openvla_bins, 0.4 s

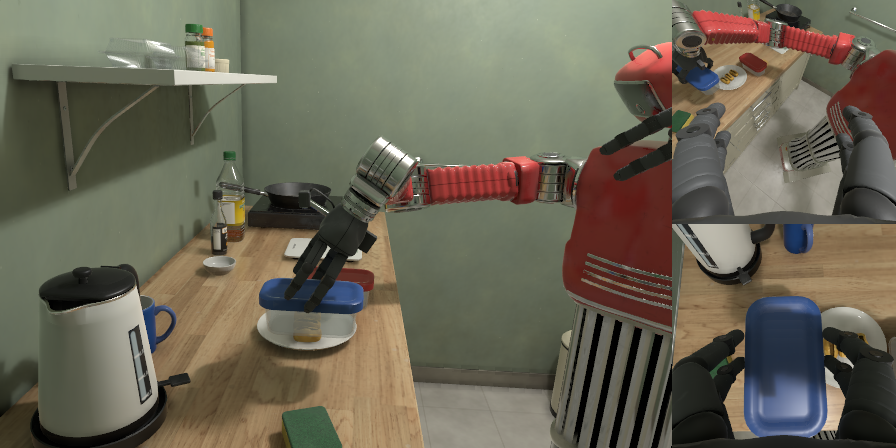R -52 100 834, -55 80 25, 5 -27 96, 87, tips 18 -52 146, 18 51 147, -18 55 146, -18 -55 146. L 416 -96 662, -35 36 86, 87 -22 44, 126, tips 18 74 147, 18 -74 147, -18 -74 147, -18 74 147. Camera 494, 4 -96 -27

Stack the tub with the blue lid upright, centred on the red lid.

138 105 192 128 129 129 178 128 128 128 128 128 128 128 126 128 128 130 128 128 128 128 128 128 128 255 128 128 128 128 128 128 128 128 128 128 128 128
